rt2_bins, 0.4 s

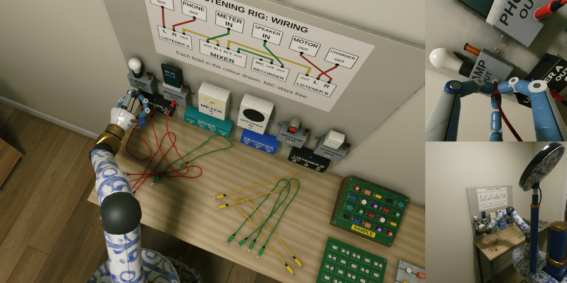R 666 275 238, 100 1 -6, -6 2 -100, 7, tips 0 -11 131, 11 6 131, -10 6 130. Base. Camera 199 -172 1282, 35 13 -93, 38 -92 1

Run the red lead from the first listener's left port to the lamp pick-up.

0 137 128 128 128 128 128 255 128 128 128 128 128 128 128 128 128 128 128 128
